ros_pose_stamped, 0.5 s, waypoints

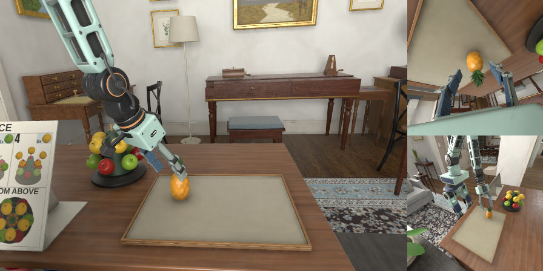R 510 -172 116, 43 -25 -87, 51 86 1, 78. Base. Camera -77 -361 417, 93 14 -33, 14 -99 -5
pose: {position: {x: 0.5099, y: -0.1716, z: 0.1157}, orientation: {x: 0.254, y: 0.932, z: -0.065, w: 0.249}}
gripper: {position: 0.0784}
base: {forward: 0.0000, left: 0.0000, turn_left: 0.000}

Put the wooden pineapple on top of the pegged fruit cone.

pose: {position: {x: 0.5402, y: -0.1897, z: 0.0572}, orientation: {x: 0.255, y: 0.932, z: -0.065, w: 0.250}}
